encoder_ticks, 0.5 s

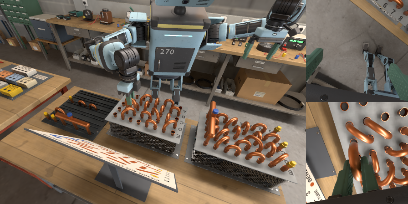R joints 101 41 -71 85 -96 104 -25, 547 -264 271, 0 0 -100, -93 37 0, 14. L joints 142 60 -95 104 114 -110 48, 409 332 440, 0 0 -100, 0 -100 0, 110. Torso joints 475. Base. Camera 1027 -200 705, -74 6 -67, 4 100 5
3198,2510,1236,3015,958,3231,1762,14,3663,2728,966,3235,3342,801,2594,110,475,0,0,2048

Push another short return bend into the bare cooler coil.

3131,2479,1207,2979,904,3148,1752,0,3662,2728,966,3235,3342,801,2593,110,475,0,0,2048
